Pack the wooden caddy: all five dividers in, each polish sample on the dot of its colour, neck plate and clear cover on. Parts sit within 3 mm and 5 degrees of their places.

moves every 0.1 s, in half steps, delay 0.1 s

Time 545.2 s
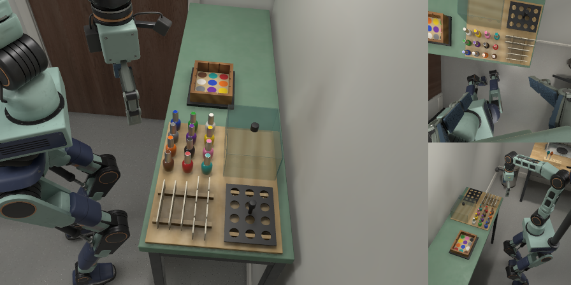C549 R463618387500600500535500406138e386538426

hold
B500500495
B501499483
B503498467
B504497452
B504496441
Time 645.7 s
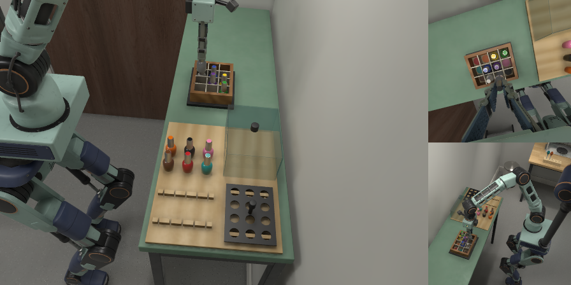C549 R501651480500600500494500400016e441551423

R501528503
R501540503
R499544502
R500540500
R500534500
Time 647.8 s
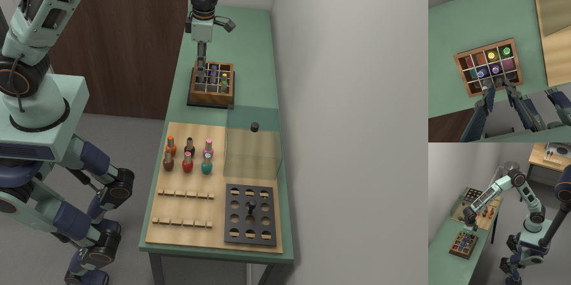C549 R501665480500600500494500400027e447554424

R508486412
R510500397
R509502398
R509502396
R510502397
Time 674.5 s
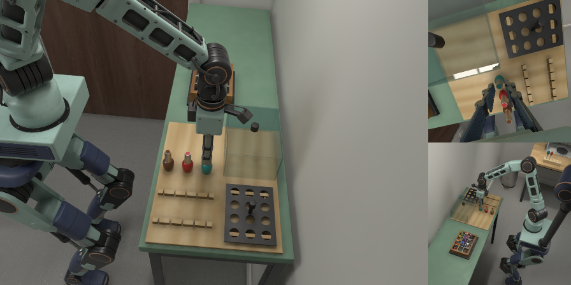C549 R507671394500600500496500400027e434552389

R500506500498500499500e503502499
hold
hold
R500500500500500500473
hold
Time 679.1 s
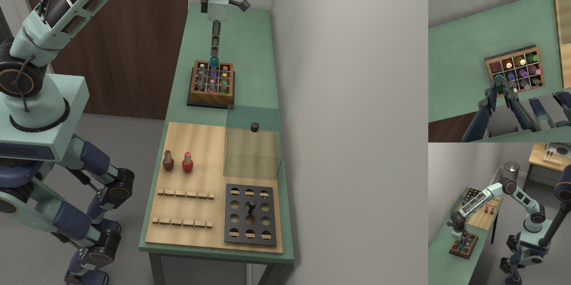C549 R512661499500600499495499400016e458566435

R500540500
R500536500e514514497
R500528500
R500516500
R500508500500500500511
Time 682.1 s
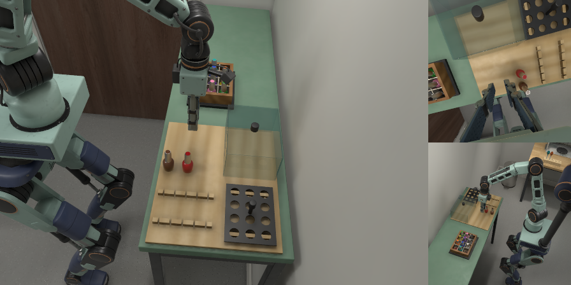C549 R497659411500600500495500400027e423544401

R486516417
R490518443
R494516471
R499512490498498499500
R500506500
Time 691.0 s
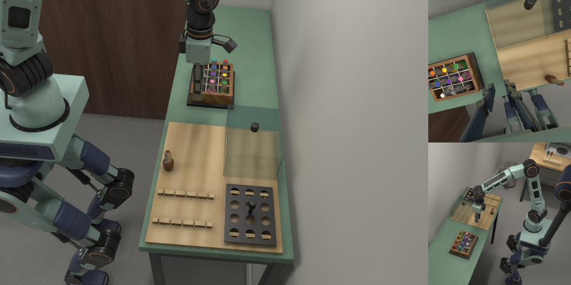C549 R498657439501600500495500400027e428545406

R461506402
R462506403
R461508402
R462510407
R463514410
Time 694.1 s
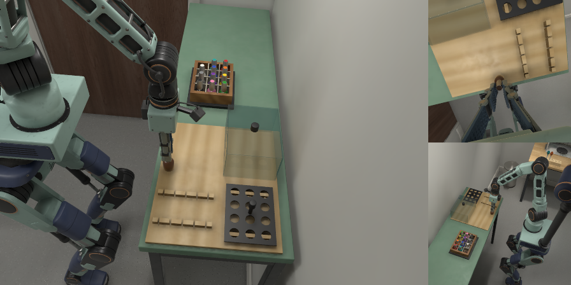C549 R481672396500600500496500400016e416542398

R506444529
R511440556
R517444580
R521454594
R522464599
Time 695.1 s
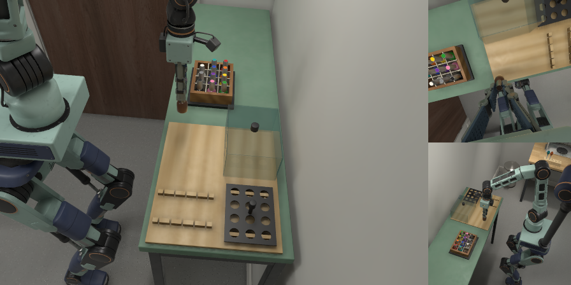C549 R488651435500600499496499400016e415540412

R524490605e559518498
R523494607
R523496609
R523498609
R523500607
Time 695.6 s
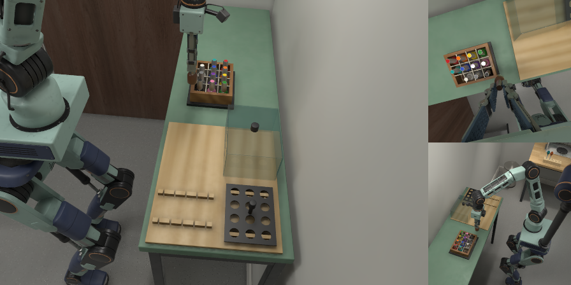C549 R495648464500600499495499400016e432545413

R522500604
R522500604e561540546
R520502598
R517508577
R511512556
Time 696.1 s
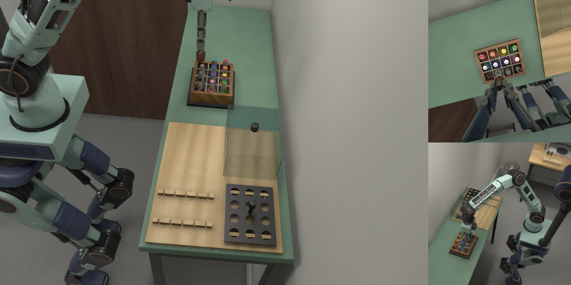C549 R500648492500600499495499400016e449556425

R505512526
R501510505
R501506498
hold
hold
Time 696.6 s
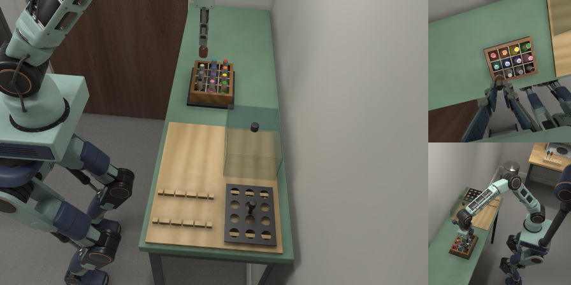C549 R502651499500600500495500400016e452559430

hold
R499512502
R499528502
R500540500
R500544500
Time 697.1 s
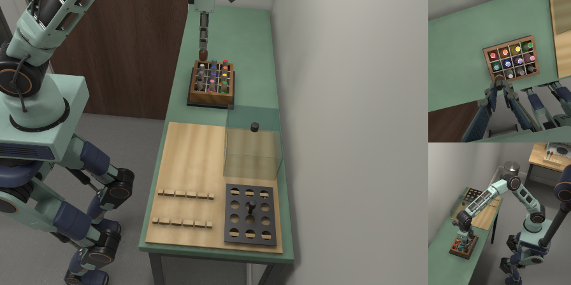C549 R502655500500600500495500400016e453560431

R499540502
R499534502
R500536500
R500540500
R500536500e516516500
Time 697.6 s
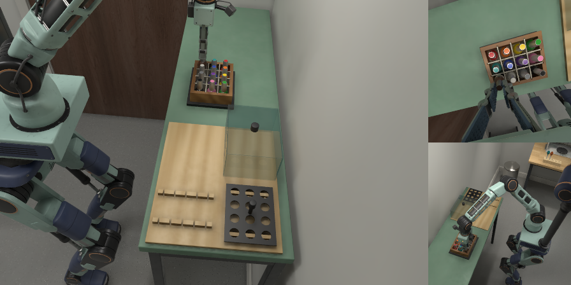C549 R502666500500600500495500400016e456563432

R501528498
R501518498
R500510500500500500511
hold
hold
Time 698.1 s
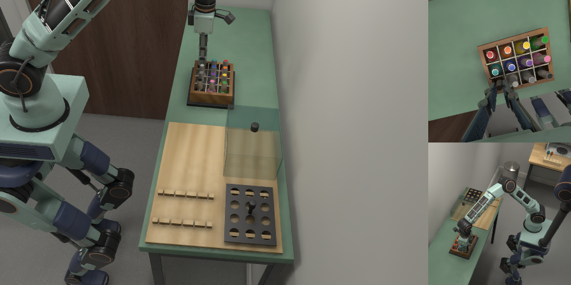C549 R502672500500600500495500400020e459566432

hold
hold
hold
R500482500
R500460500
R501436494
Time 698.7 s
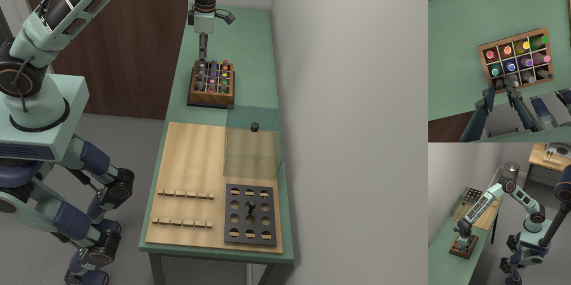C549 R502670500500600500495500400027e458565432

R504426481
R513438447
R521464415
R524484398e482480440
R524494398e484486441
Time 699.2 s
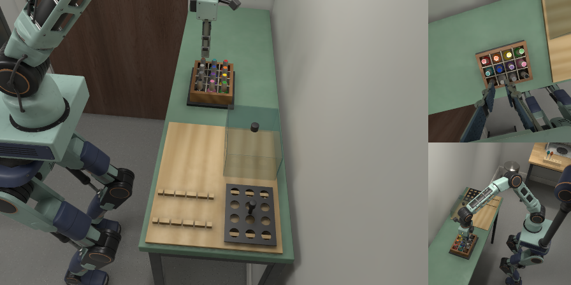C549 R505655489501600500495500400027e451558424

R525500396
R525500396
R524500398
R525500396
R524500398e489498456
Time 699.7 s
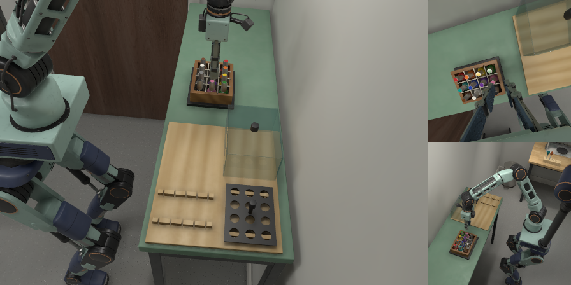C549 R511654461500600500495500400027e446554410

R524500398e492502455
R525500396
R525500396
R524500398
R523502395
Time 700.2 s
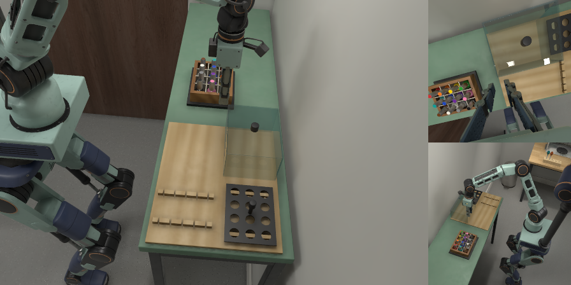C549 R518654433500600501495501400027e443554399

R522502397
R524500398e501516459
R525500396e505520456
R523504395e507522460
R524508398e509524461
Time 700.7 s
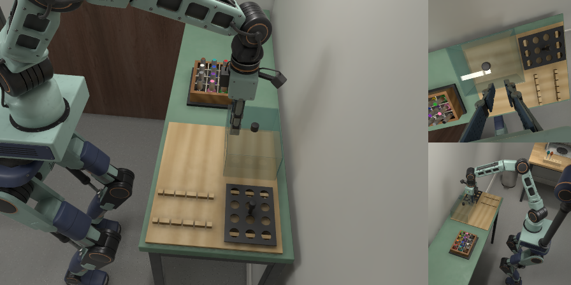C549 R525655405500600501495501400027e443558388

R524510398e511528462
R524514398e514532464
R524518398e515538463
R522524404498498499500e519540465
R520530412e519540467
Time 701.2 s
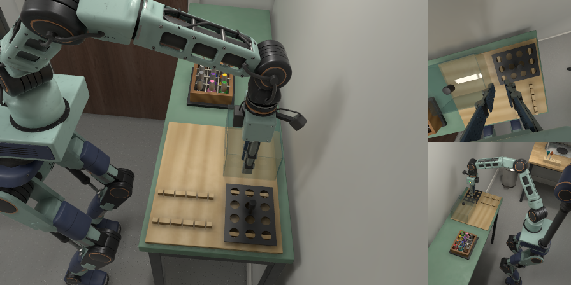C549 R532658377500600501495501400027e447567377

R515534432e517536475
R510534457e513526482
R505524480
R503514495
hold
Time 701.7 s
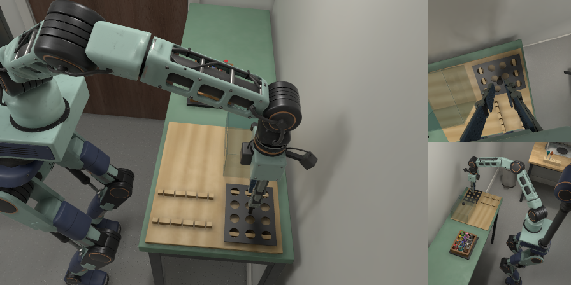C549 R535666361500600501496501400027e451575371

hold
hold
hold
R500512500500502500500
R498526499
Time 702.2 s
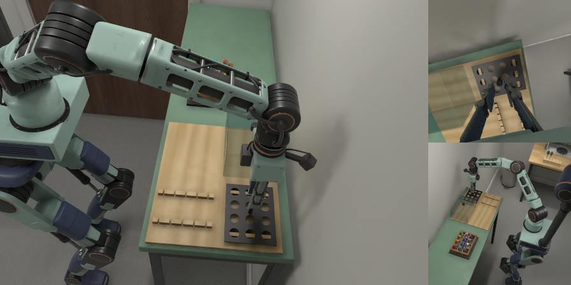C549 R535667361500600500495500400027e451575371

R498532499
R499530502
R501524503
R500514500
hold
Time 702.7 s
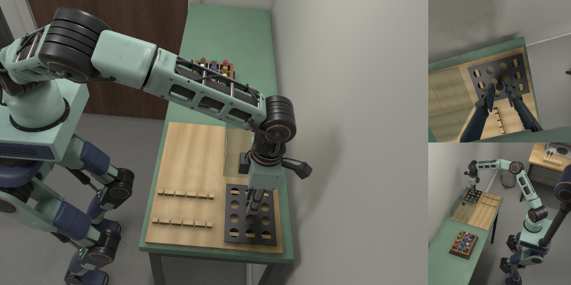C549 R535674361500600500495500400027e452577370

R500502500
R500500500500500500473
R500500500
hold
hold
hold
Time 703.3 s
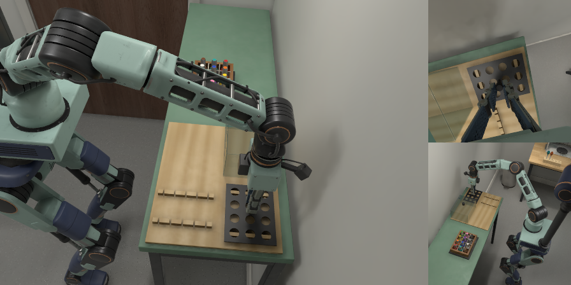C549 R535674361500600500495500400017e452578370

hold
hold
hold
R500480500
R500456500
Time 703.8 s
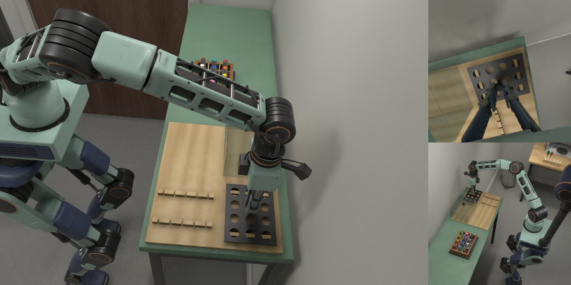C549 R535674361500600500495500400016e452578370

R500428500
R500410504
R497404521e484470519
R493412543e484466523
R487432569e481460533
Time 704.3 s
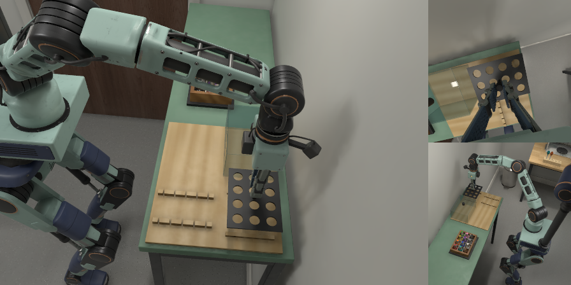C549 R535655363500600500495500400016e449571373

R483454595e481458540
R480470607e483460541
R479478609e484466539
R479484609
R480488607
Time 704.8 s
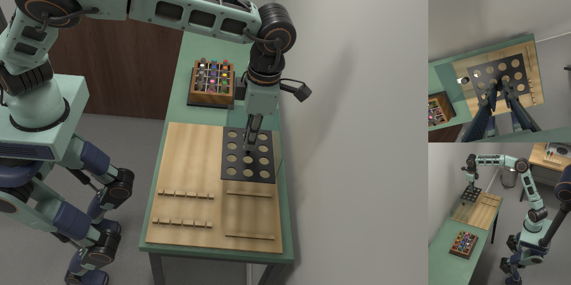C549 R530643387500600499495499400016e443560384

R480492612
R479496609
R480498612
R479500609e502490532
R478500610e507494532
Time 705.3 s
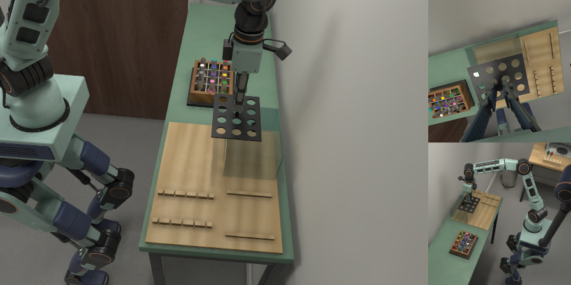C549 R524641417500600499495499400016e441554395

R479500609e509496536
R481500610e511498537
R479500609
R479500609
R479500609
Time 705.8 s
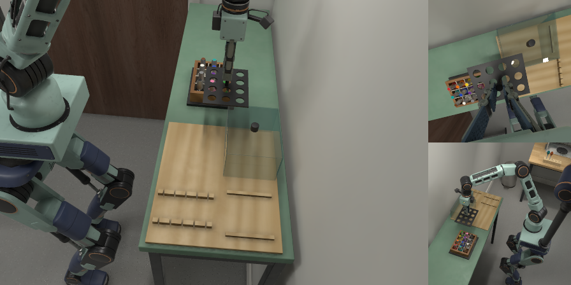C549 R518641447500600499495499400016e444553406

R480502607
R479506609
R482526601e530522539
R484544586
R489554557
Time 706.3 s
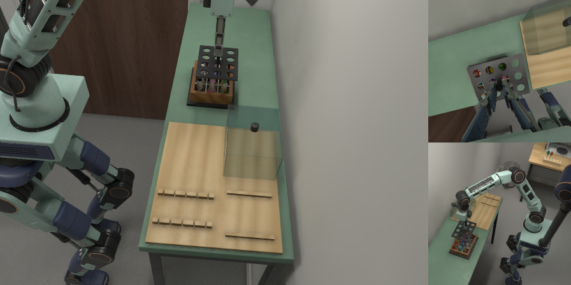C549 R513644476500600499495499400016e450556418

R494552529
R498536508
R500520500
hold
hold
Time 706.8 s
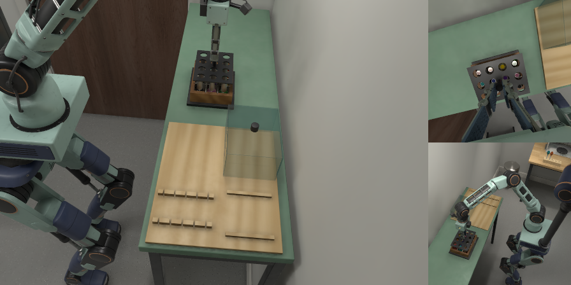C549 R511655484500600500495500400016e454560423

hold
R499502502
R499508502
R497512501
R498512499
R500514500
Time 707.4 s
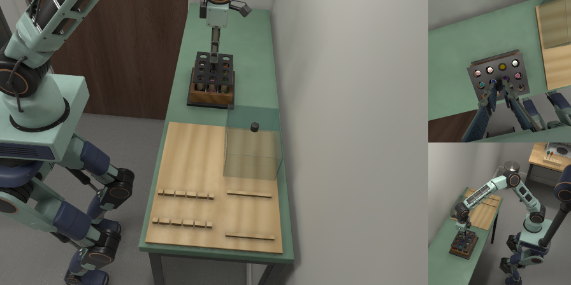C549 R511657485500600500495500400016e455560423

R502518501
R500522500
R500524500
R500524500
R500520500
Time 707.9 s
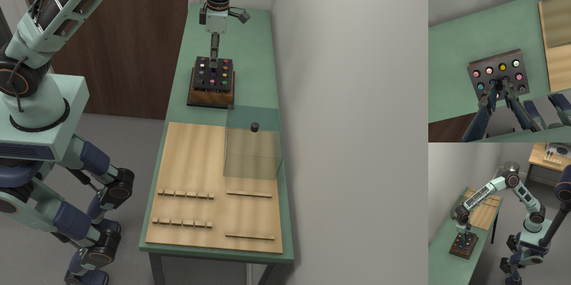C549 R511662485500600500495500400016e456562423

R500514500
R499508502
R499504502
hold
hold
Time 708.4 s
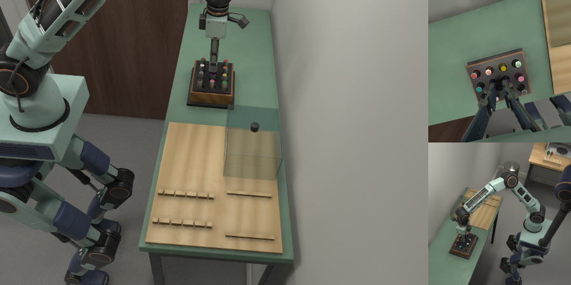C549 R511666485500600500495500400016e457563424

R500502500500500500510
hold
hold
hold
R500490500500500500507
R500472500
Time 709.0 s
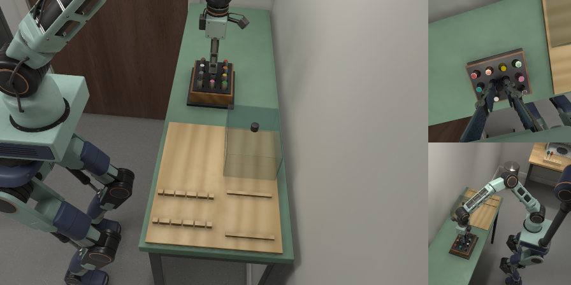C549 R511666485500600500495500400027e457563424

R501450494e488488488
R506434482
R516442458
R527464428
R536482405
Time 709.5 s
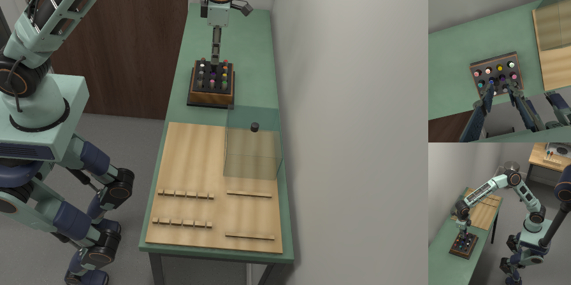C549 R512653480500600500495500400033e453559420

R538488397
R537492399
R535494402e499504455
R535496402
R537496399
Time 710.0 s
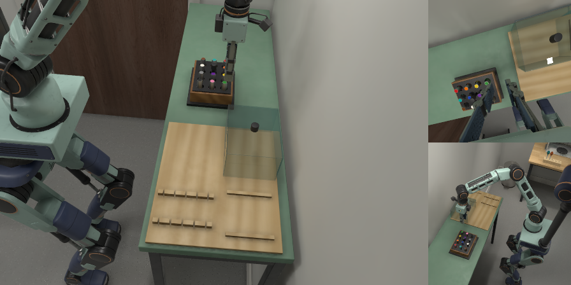C549 R522650454500600500495500400033e451558408

R537496399
R536498400
R534500404
R536500405e511522462
R531502416
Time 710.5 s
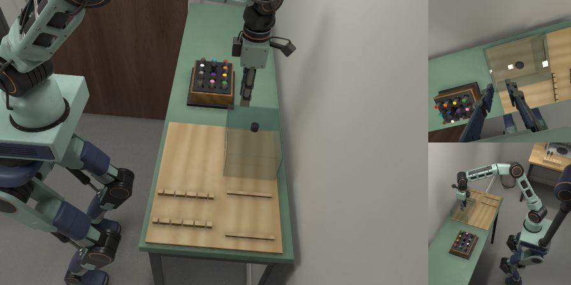C549 R532649427500600500495500400033e452561398

R521510438
R514512462
R506512485
R501508498
hold
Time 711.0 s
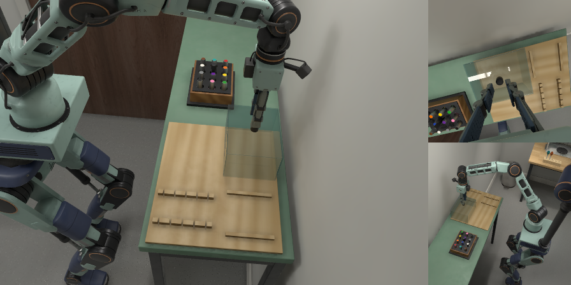C549 R538651412500600500495500400033e454565392

R500500500
hold
hold
R501512498
R503524495
R502530497
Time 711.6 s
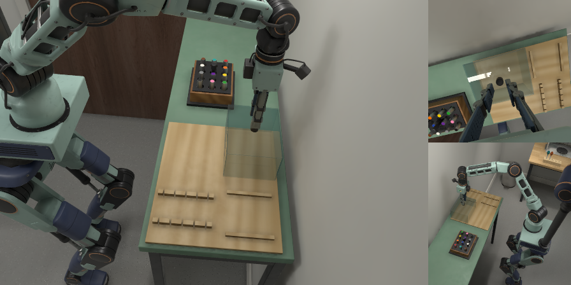C549 R538652412500600500495500400033e454565392

R501528498
R500520500
R500512500
hold
R500502500
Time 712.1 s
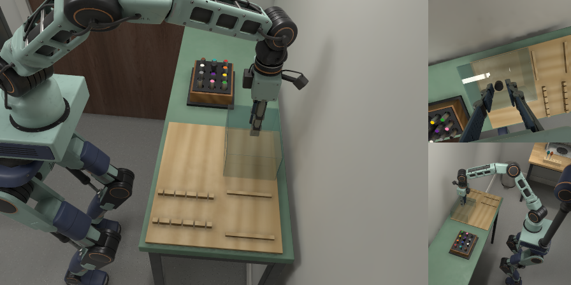C549 R538658412500600500495500400033e456567391

R500500500500500500466
hold
hold
hold
hold
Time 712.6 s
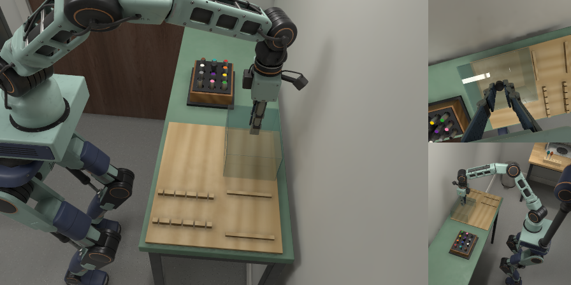C549 R538659412500600500495500400021e456567391

hold
hold
hold
R500484500
R499468502
R497448512
